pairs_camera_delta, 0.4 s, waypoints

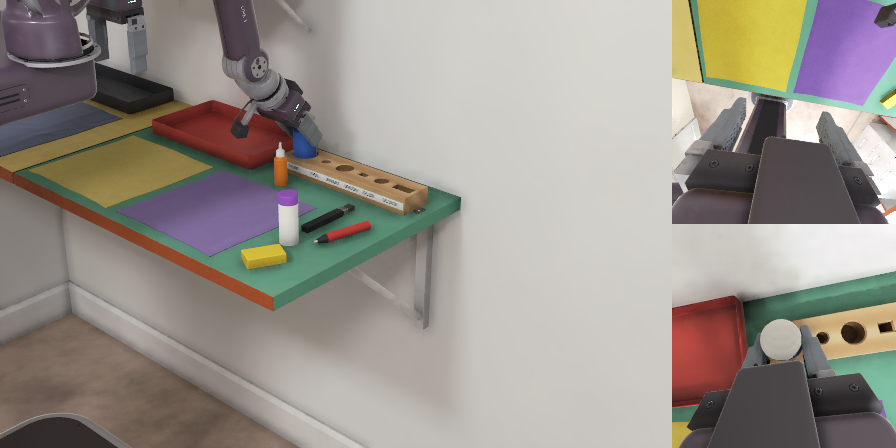R -60 -171 1911, 43 48 77, 74 30 -60, 42. L -372 -283 1735, 0 90 44, 75 30 -59, 94. Base. Camera 767, 0 -90 -44

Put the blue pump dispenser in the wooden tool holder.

R: position x=+0 y=+9 z=+4 rotation rx=-0.1 ry=-0.1 rz=-0.2 grip=-10 | L: position x=+0 y=+0 z=+0 rotation rx=+0.0 ry=+0.0 rz=-0.1 | base forward=+1 left=+0 turn_left=+0.0
